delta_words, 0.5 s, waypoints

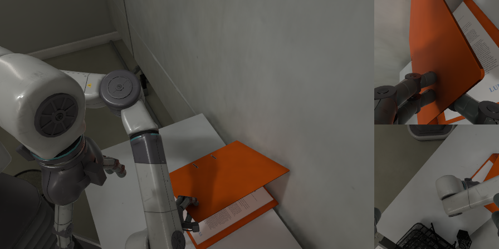R -154 434 208, 0 100 0, 32 0 95, 126, tips 0 -75 146, 12 74 147, -12 74 147. L 9 818 391, 47 54 70, 8 76 -65, 0, tips 0 9 146, 12 -7 147, -12 -7 146. Camera 1736, -1 75 66, 100 1 0

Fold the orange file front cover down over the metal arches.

R down 1 tipaway 0 L right 12 down 74 near 22 tipaway 16 cw 11 tipleft 9t500491496i500505498m500504498
